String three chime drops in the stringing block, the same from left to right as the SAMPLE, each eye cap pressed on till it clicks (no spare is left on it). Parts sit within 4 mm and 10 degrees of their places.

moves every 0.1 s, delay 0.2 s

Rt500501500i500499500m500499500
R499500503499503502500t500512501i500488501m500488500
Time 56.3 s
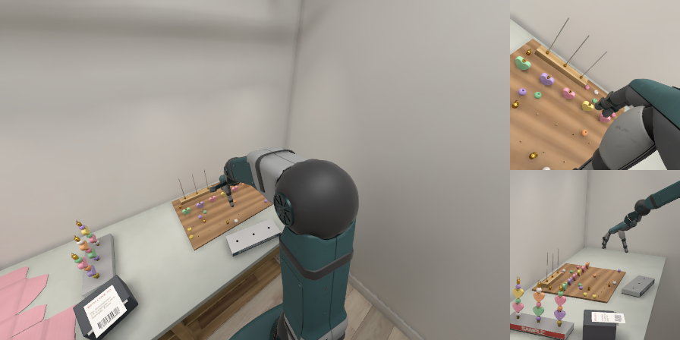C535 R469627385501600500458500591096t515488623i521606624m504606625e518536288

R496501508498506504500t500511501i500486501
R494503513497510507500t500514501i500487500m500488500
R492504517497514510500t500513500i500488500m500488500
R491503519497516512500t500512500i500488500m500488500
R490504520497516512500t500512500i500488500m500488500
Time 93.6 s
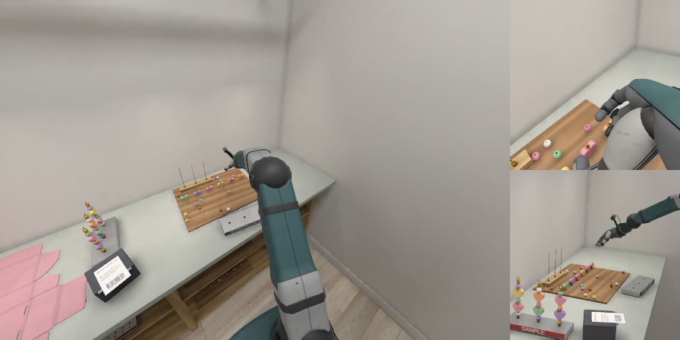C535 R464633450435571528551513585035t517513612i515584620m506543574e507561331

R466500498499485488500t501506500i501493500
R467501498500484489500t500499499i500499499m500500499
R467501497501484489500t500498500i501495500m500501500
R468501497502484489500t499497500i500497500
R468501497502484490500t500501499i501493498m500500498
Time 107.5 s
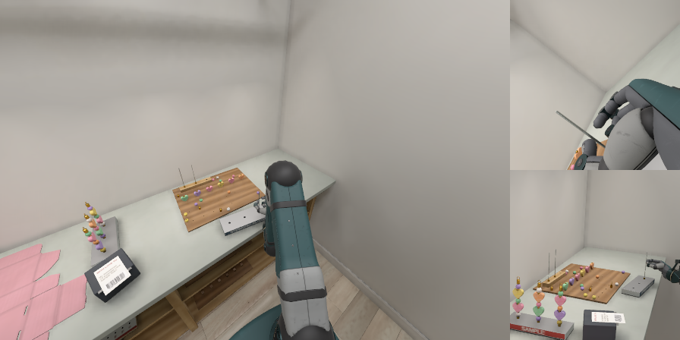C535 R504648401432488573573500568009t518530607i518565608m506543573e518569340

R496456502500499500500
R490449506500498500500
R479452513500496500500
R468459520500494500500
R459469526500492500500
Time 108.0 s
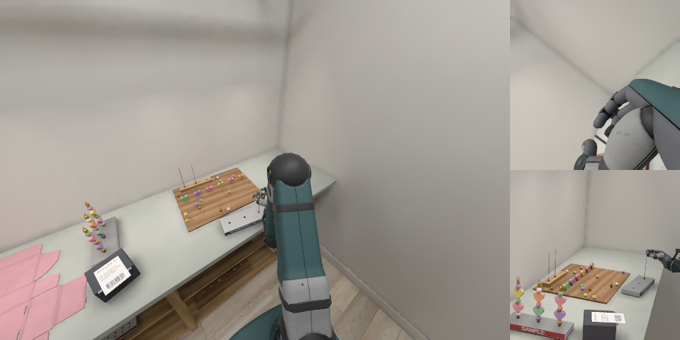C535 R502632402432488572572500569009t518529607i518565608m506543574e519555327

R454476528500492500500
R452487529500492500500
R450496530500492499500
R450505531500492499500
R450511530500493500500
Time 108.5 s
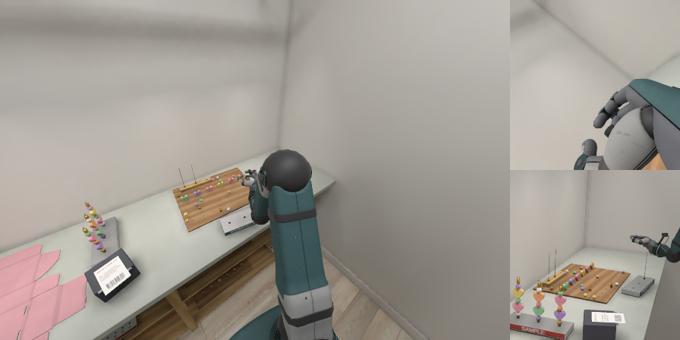C535 R484617413424487564564500577009t518529607i518565608m506543574e513549318

R451517529500493500500
R451520529499494500500
R452521529499494500500
R453521529500495500500
R453522529500495499500
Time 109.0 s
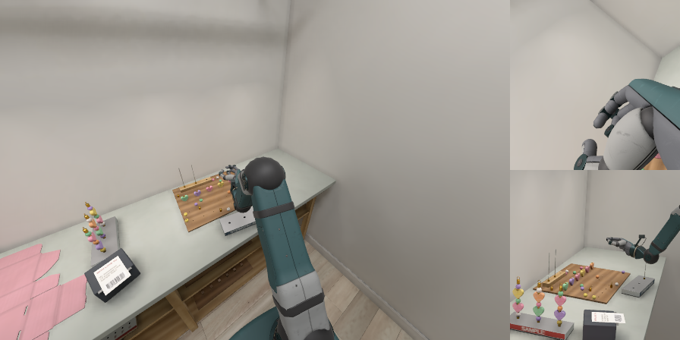C535 R456622429416487552553500585009t518529607i518565608m506543574e503561329

R453522529500495499500
R453522529500495500500
R453522529500496500500
R454522529500496500500
R455522528500496500500
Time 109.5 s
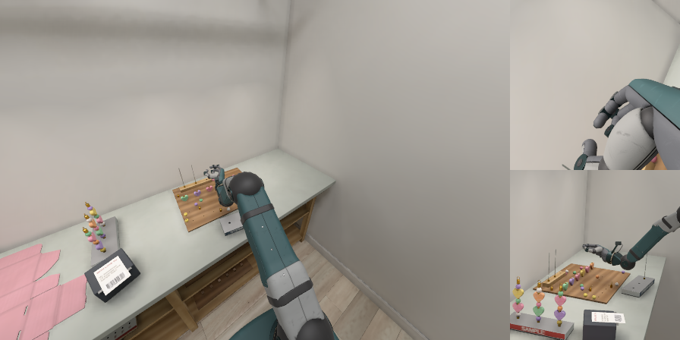C535 R434631442412487545546500589009t518530607i518565608m506543574e492580339

R462519524499497500500
R472515519499498499500
R486508511
hold
hold
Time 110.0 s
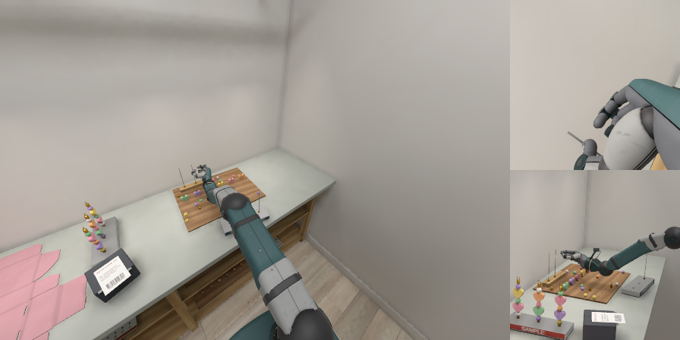C535 R411641455409487539539500592009t518530607i518565608m506543574e483604344

R502502500
hold
hold
R498507501
R495513503
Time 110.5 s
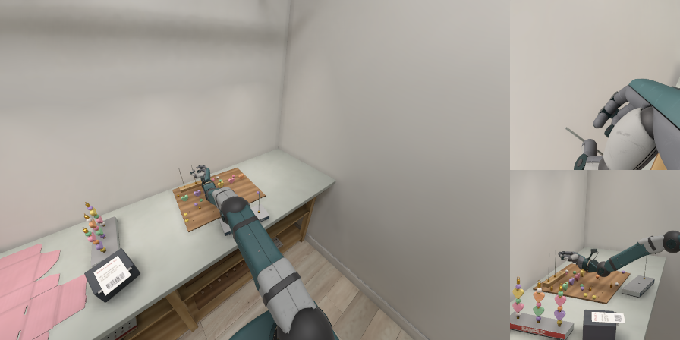C535 R409642457409488539539500592009t518530607i518565608m506543574e483607345

R493514503500499500500
R493510503
R492505503
R492503503
R495500502
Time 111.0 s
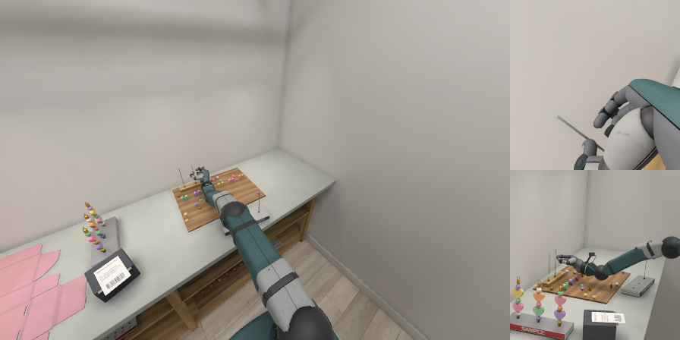C535 R406647459408488538538500592009t518530607i518565608m506543574e482614345

R499500501500500500500
hold
Rt500505500i501494500
hold
Ri500494500
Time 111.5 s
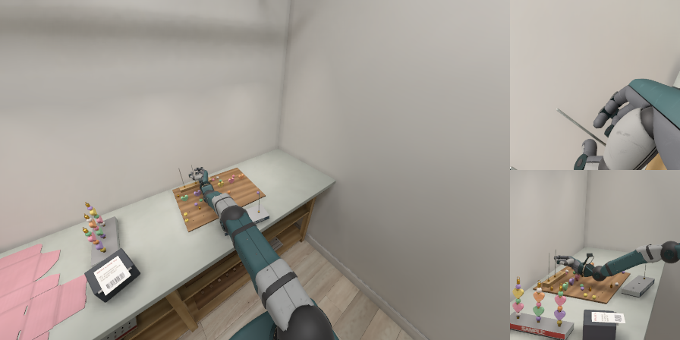C535 R404648460408488537538500593009t518530607i518565608m506543574e481619345

Ri500494500
Ri500494500
Rt500501499i501494499
Rt500503499i501495499
Rt500503500
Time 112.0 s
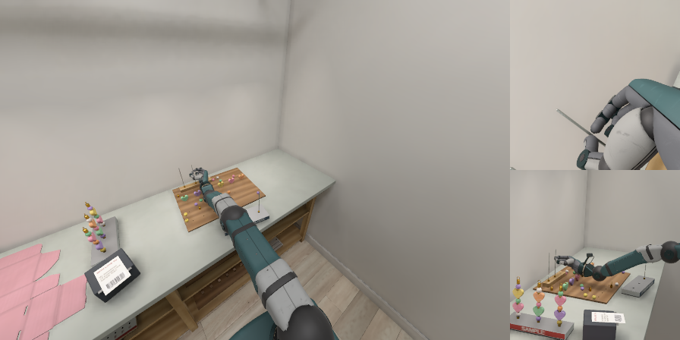C535 R404648460408488537538500593000t518535607i518556609m506543574e481619345

Rt500504500
hold
Rt500504500
Rt500501499i500498499
Rt500502498i501496497m500500497
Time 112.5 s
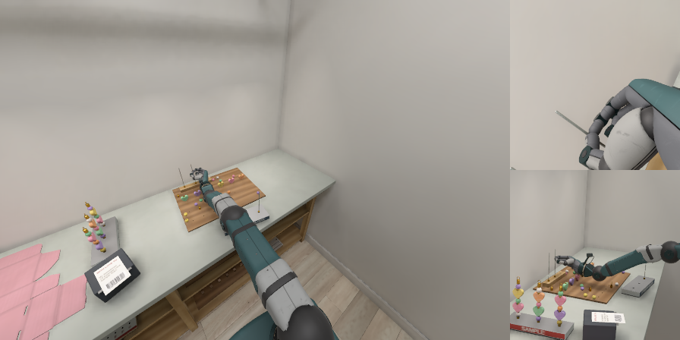C535 R404648460408488537538500593000t518538607i519551608m507543574e481619345

R500498500i501495497
R500488500t500503498m500500497
R501476500m500500497
R504469497m500500497
R509469492m500500497
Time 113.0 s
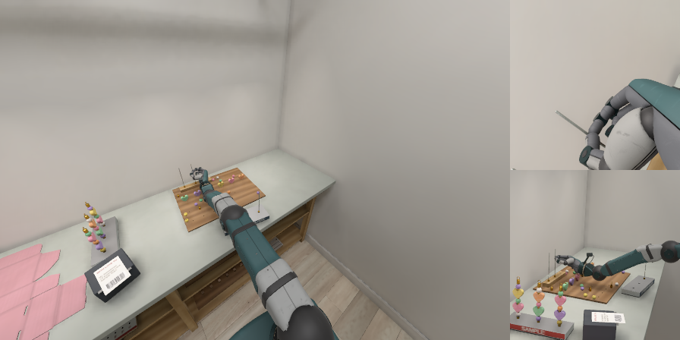C535 R404646459408488537538500593000t518538606i520551608m507543571e481617345

R522475481500501500500
R535484470500502500500m500500497
R543491464500503500500
R544496463500503500500
R544499462500503500500m500501498
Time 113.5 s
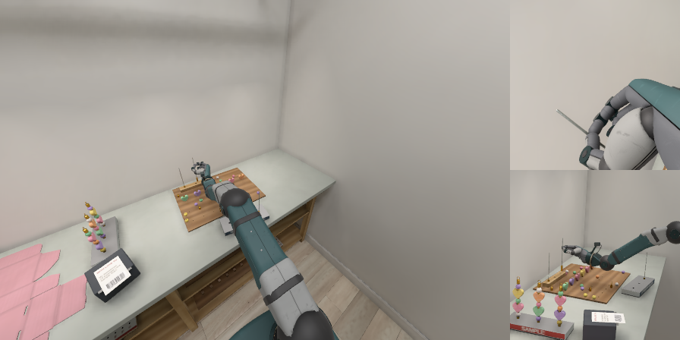C535 R413633453409488539539500592000t518538606i520551608m507543567e485593342

R543502462500503500500
R543505462500503500500
R543507463500503500500
R543508463500504501500
R543508463501504501500
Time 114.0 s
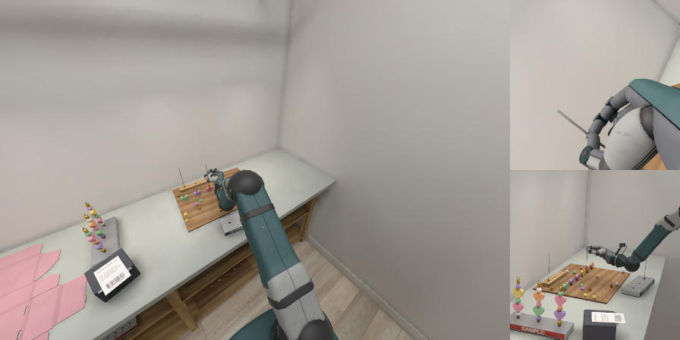C535 R436633434411488545545500589000t518538606i520551608m507544564e493573336

R543509463501504500500
R544509463500505500500
R544508463500505500500
R544508463500505501500
R543509463501506501500
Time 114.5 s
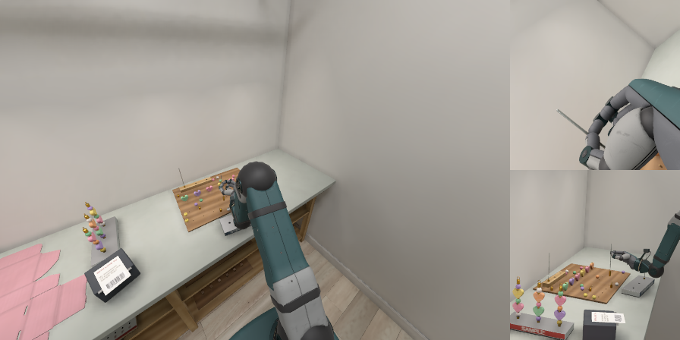C535 R459637415415488551552500586000t518538606i520551608m507544564e501564332

R542508464501506500500
R537507470500506500500
R528505477500504500500
R515504487
R506502496501501501500
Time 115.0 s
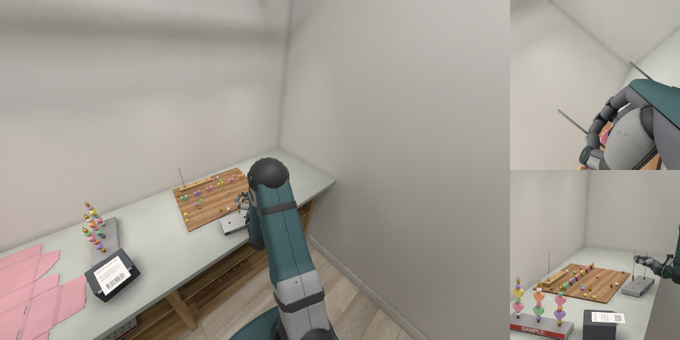C535 R479640398420488559559500581000t518538606i520551608m507544564e508562332

hold
hold
R500500500500500500500
hold
hold
R502501500
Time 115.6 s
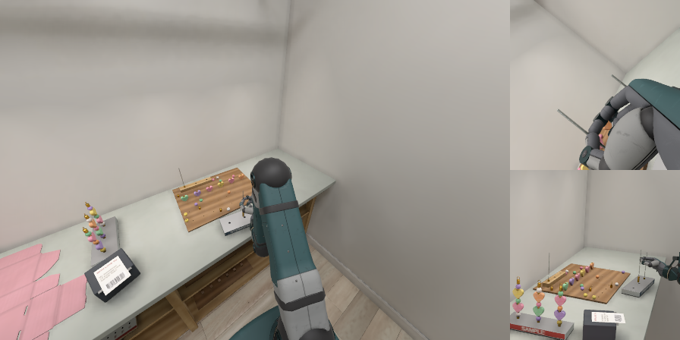C535 R484641394422487561562500579000t518538606i520551608m507544564e509562333

R503503500500501500500
R504503500
R504503500
R502504500
R501504500
R500504500
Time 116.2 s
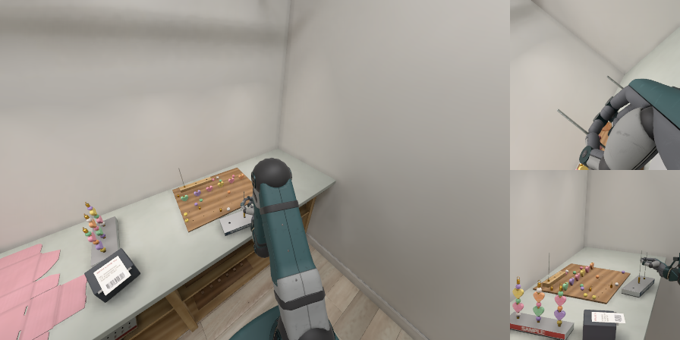C535 R486642394423487562563500578000t518538606i520551608m507544564e509563334

R500503500500500500500
R500502500
hold
hold
R499503497
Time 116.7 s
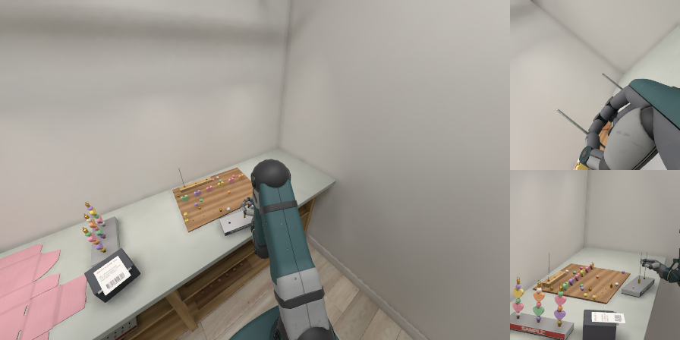C535 R486644394423487562563500578000t518538606i520551608m507544564e509565335

R499506494
R499510495
R499511498500500500500
R499508500
hold
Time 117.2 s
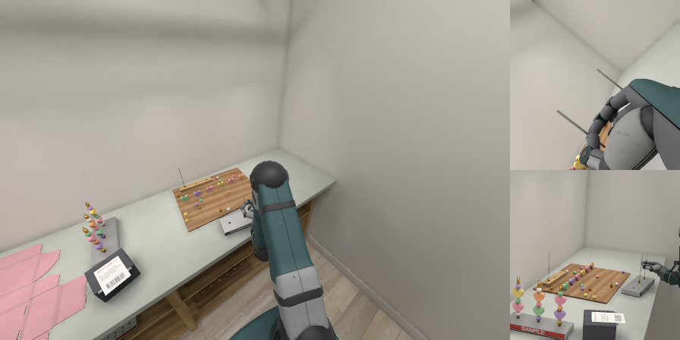C535 R486647392422488562562500578000t518538606i520551608m507544564e508567337

hold
Rt501502499
Rt500501500i500499500
Rt500499500i500501500
Rt500497500i500504500
Rt500494501i500506500
R500500499500500500500t500491501i499512500m500499505
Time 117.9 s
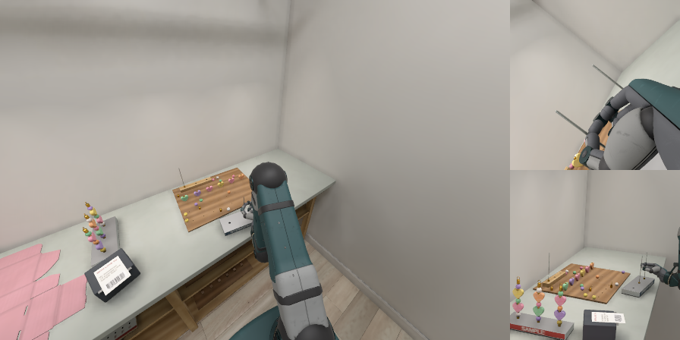C535 R485648392422488562562500578000t518538606i520551608m507544564e508569338

Rt500494502i498510500m500500506
R500500500t500497500m500500506
Rt500499499m500500505
Rm500500504
R500498500
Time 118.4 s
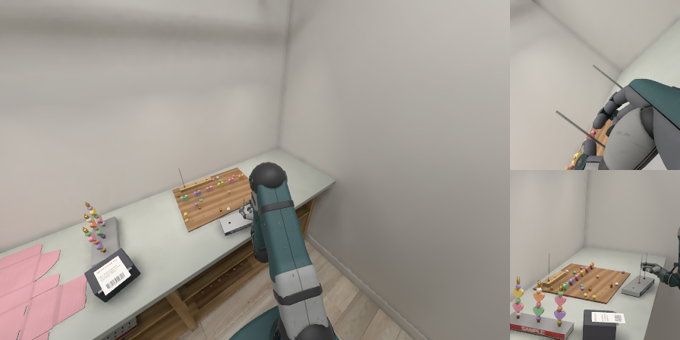C535 R485648392422488562562500578009t518530608i518564608m507544570e508569338

R500486500
R499472500
R497457502500499500500m500500501
R492450505
R481452512500497500500
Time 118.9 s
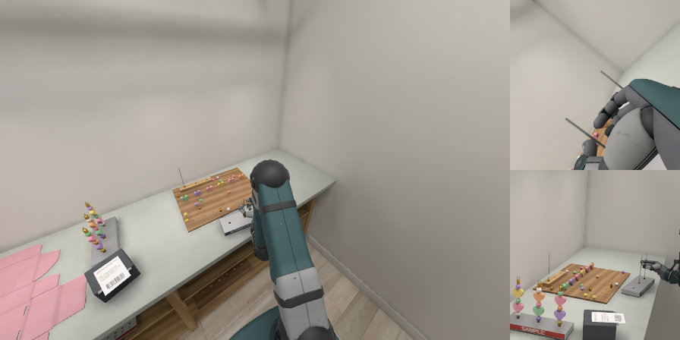C535 R486645392422488562562500578010t518529606i518564608m507544573e509564334

R470459519500495500500
R461468525500494500500
R457475527500493500500
R453485529500493500500
R451495530500493499500
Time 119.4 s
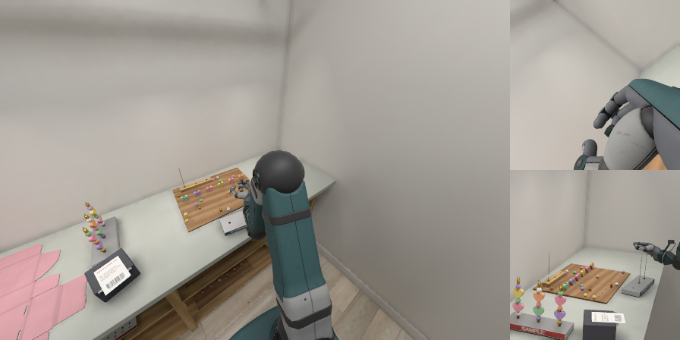C535 R474621399418487556557500582010t518529606i518564608m507544574e510548316

R451505531500494499500
R452511530499494500500
R453517529499495500500
R454520529500495500500
R454521529500495500500
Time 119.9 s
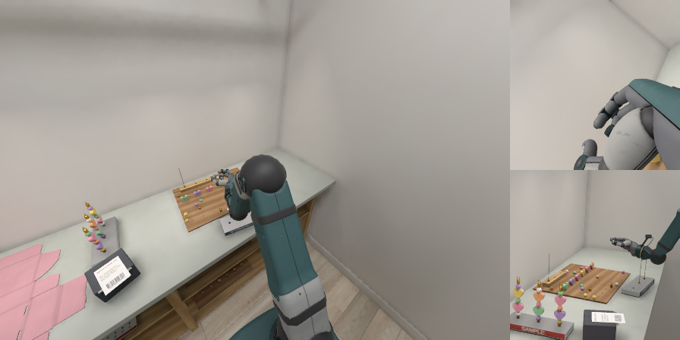C535 R449619414412487546547500588010t518529606i518564608m507544574e502554321

R454522529500496500500
R455522529500496499500
R455522529499496499500
R455522529499496500500
R455522529500497500500
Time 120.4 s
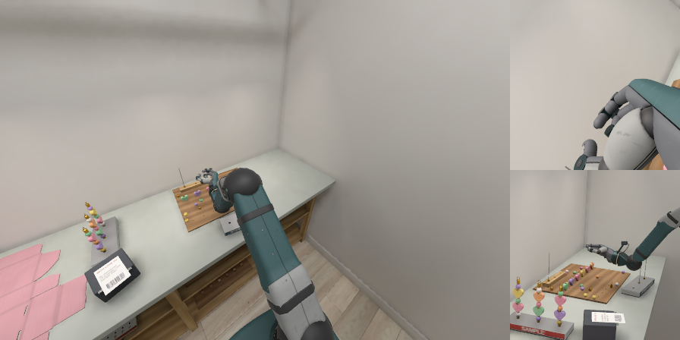C535 R428627427409487539540500592010t518529606i518564608m507544574e490571333

R456523530500497500500
R457522529500497499500
R464519524
R474514518500498500500
R487509510
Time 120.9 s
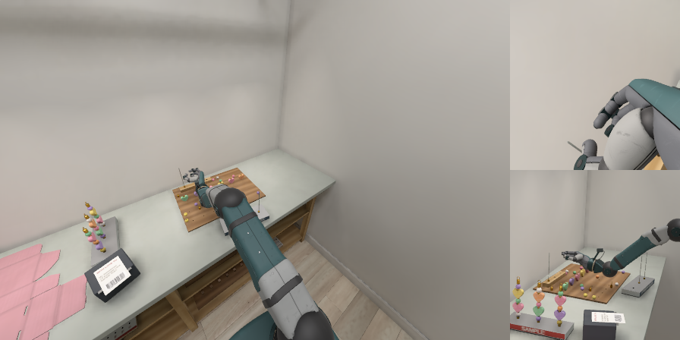C535 R401638443406487533533500594010t518529606i518565608m507544574e480596340

hold
hold
R502501501
hold
hold
